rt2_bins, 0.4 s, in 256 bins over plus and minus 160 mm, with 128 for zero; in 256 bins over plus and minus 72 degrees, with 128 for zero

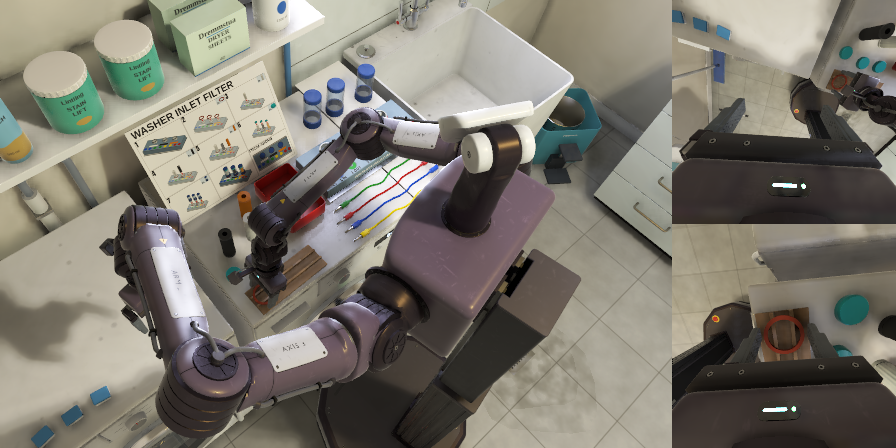R 412 150 28, 4 17 -98, 98 -20 0, 66. L 438 368 326, 0 0 -100, 0 -100 0, 110. Base. Camera -34 510 1320, 28 -43 -86, -79 -61 5

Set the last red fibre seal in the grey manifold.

0 129 126 135 128 128 128 124 128 128 128 128 128 128 0 128 128 128
